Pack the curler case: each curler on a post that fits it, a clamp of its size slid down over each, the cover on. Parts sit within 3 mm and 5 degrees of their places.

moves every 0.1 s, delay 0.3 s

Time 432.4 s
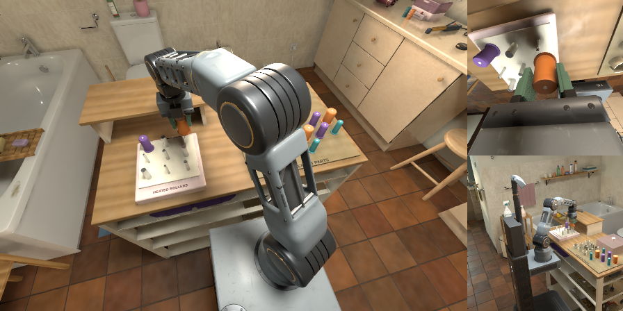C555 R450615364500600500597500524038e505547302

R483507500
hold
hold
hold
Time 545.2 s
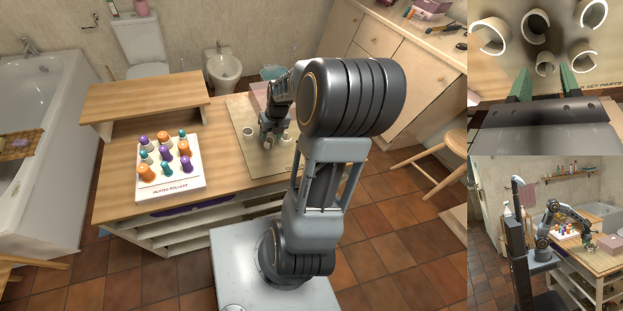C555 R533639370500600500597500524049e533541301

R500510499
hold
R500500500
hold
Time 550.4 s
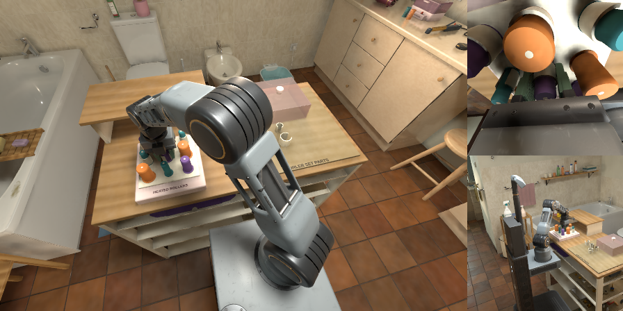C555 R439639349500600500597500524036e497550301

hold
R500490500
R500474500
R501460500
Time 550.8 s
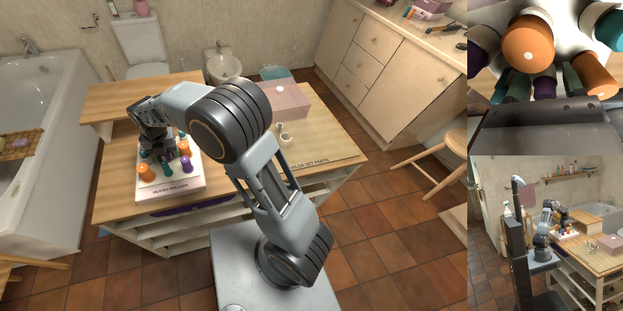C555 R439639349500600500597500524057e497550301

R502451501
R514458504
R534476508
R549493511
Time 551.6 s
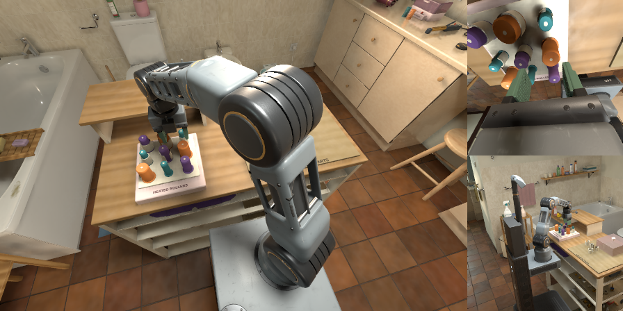C555 R458618353500600500597500524057e512541294

R553510512
R553510512
R553510512
R553510512
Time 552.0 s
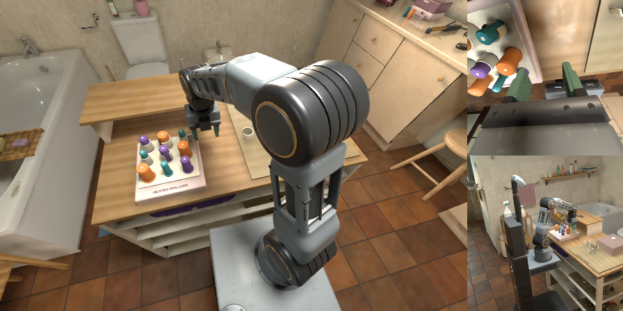C555 R479621358500600500597501524057e519539292

R553510513
R554510513
R554511512
R553511512501501500500
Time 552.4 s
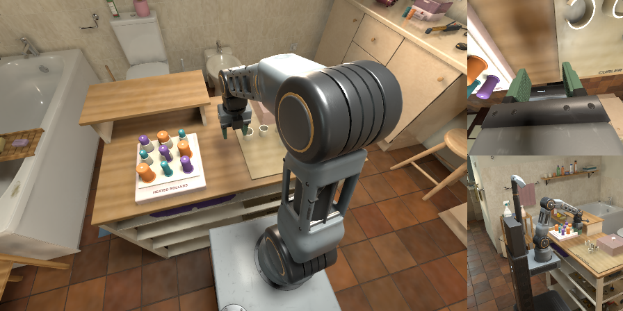C555 R505626364500600500597500524057e526538292

R553511513
R553512513
R552515513
R545516511
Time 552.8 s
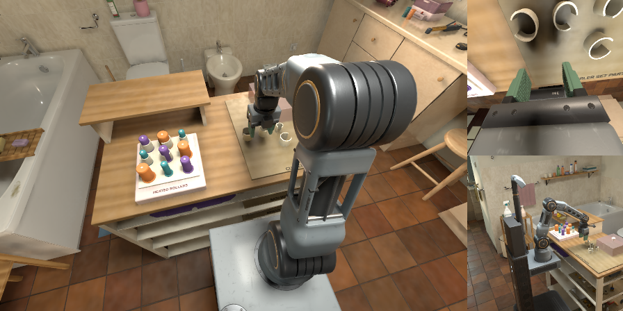C555 R528631369499600500597501524057e532539296

R534517508
R520514505
R508507503
hold
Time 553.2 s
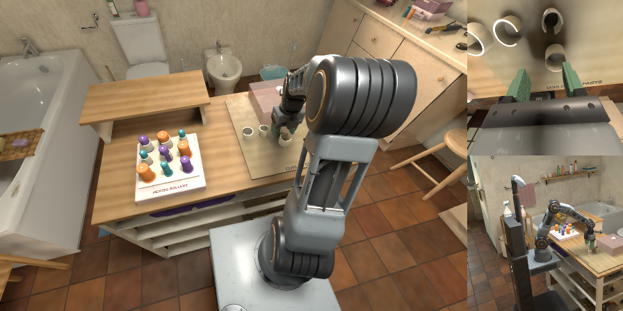C555 R547637373499600500597501524057e537542303

hold
R500500500
hold
R500505500
R501514499
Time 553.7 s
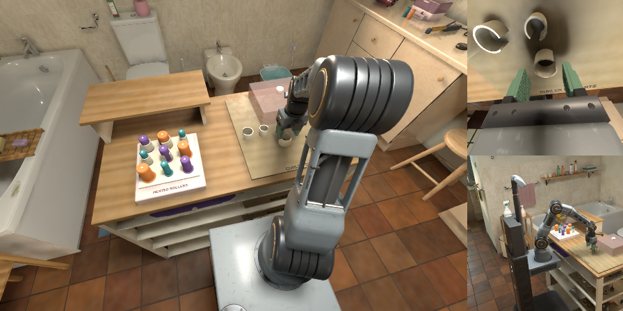C555 R549639374500600500597500524057e538543304

R501520499
R500519499
R499514500
hold
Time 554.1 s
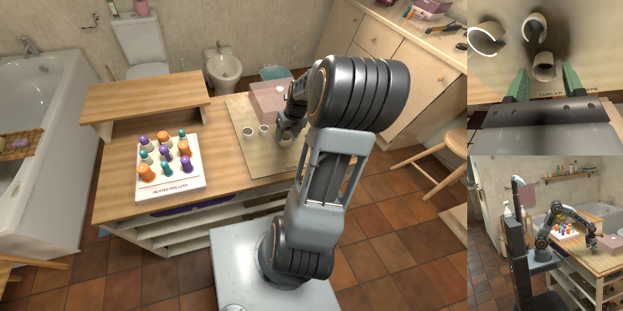C555 R550644374500600500597500524057e539544307

R500501500
hold
hold
R500500500500500500460
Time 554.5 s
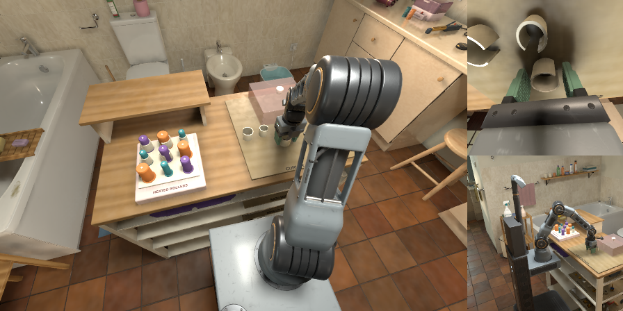C555 R549648374500600500597500524057e539545309

R500500500500500500460
R500500500500500500460
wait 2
R500500500500500500460
R500500500500500500460
R500500500500500500490
R496494499500500500490
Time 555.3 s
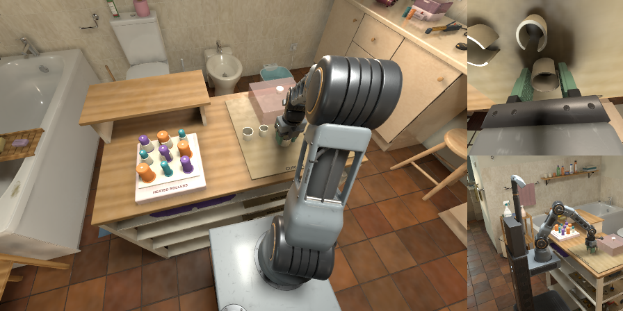C555 R549648374500600500597500524043e539545309

R487483497500500500490
R475476494
R464476492
R457479491
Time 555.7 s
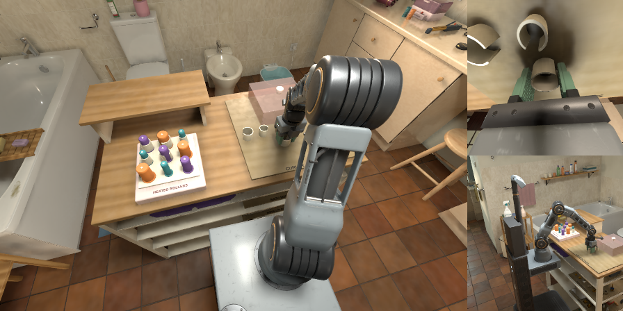C555 R548646373500600500597500524043e538543306

R453482490
R452485490
R452487489
R452487489
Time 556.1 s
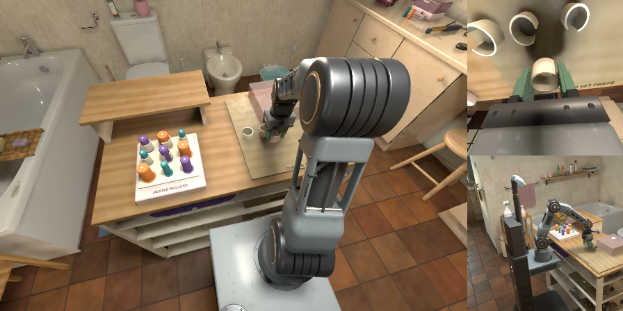C555 R534637370500600501597500524043e533540300

R451488489499499500500
R451489489
R451489489
R451488490
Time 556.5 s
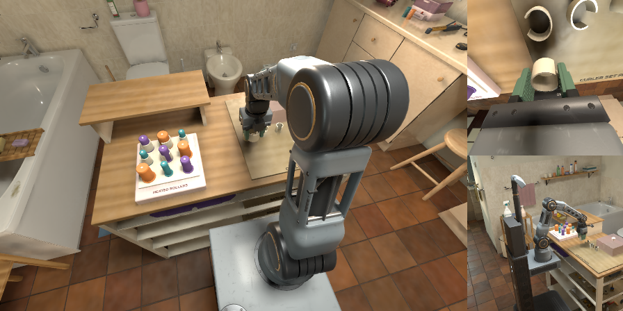C555 R511630365500600501597499524043e527538293

R451489490
R451490489
R451490489
R450491490
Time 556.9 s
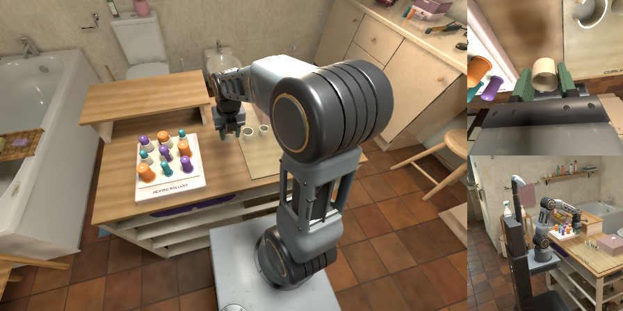C555 R492625361501600500597499524043e523538292

R450492490
R456496491
R467501493
R480503496
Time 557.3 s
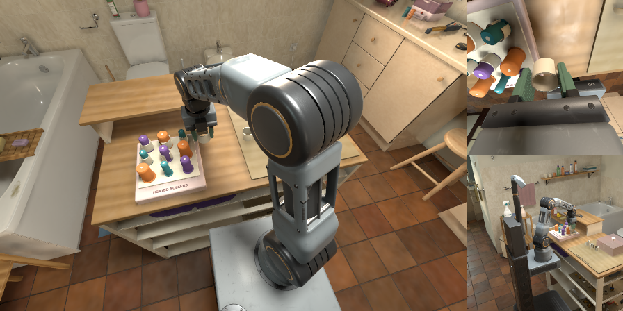C555 R468620356501600500597499524043e514540294

R491502498
hold
hold
hold
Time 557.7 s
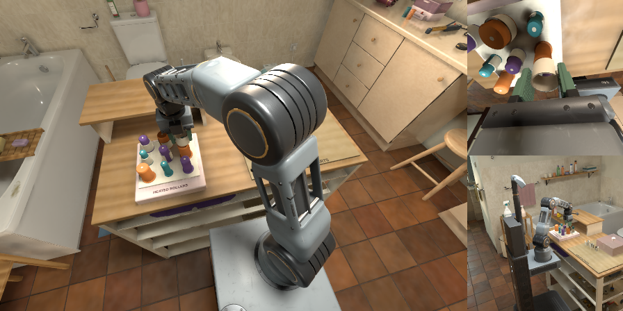C555 R455620353500600500597500524043e510542295

R501505499
R501510499
R500514500
R500517500
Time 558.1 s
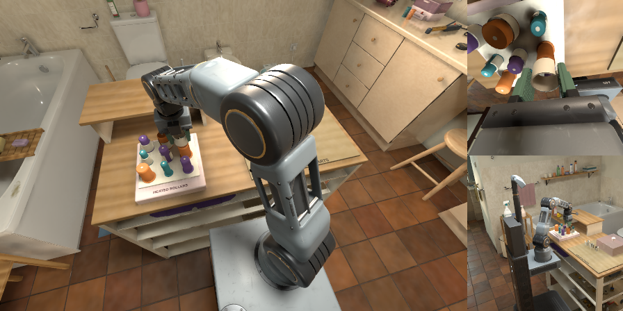C555 R455621353500600500597500524043e510542295

R500526500
R500533500
R500529500
R500520500
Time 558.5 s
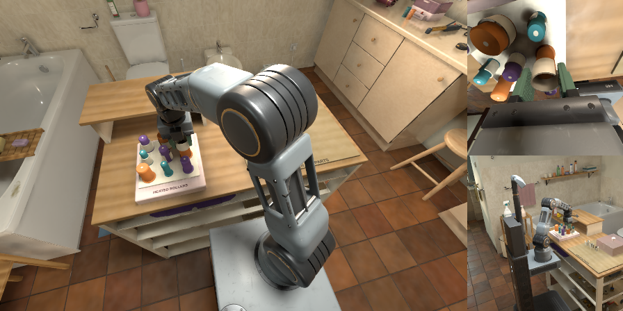C555 R455630353500600500597500524043e507544297

R500509500
hold
hold
R500501500500500500515
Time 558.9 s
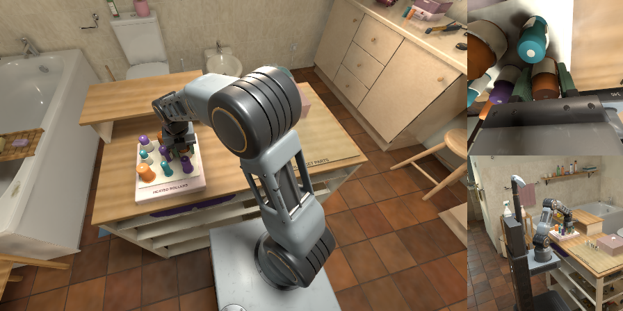C555 R455639353500600500597500524043e505546300

hold
hold
hold
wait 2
R500491500
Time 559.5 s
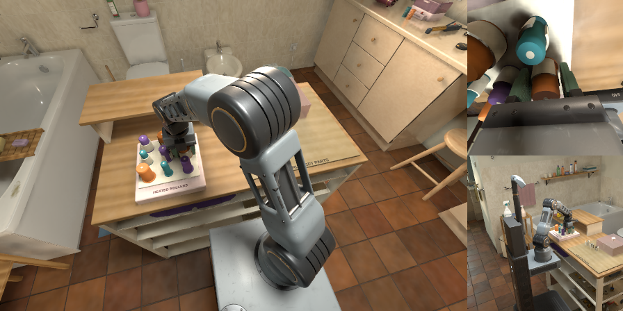C555 R455639353500600500597500524058e505546300

R500474500
R501459501
R502450502
R513459507
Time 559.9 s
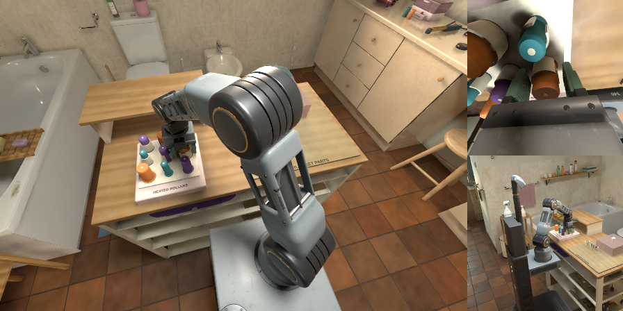C555 R455634353500600500597500524058e506545298

R532481516
R545500523
R549511524
R548516523
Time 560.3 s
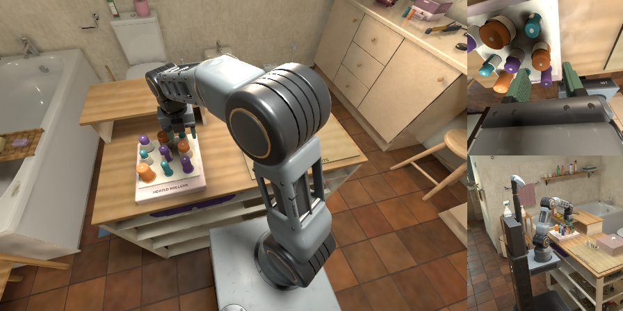C555 R462618356500600500597500524058e513541295

R548518523
R548518524
R548518524
R548519523
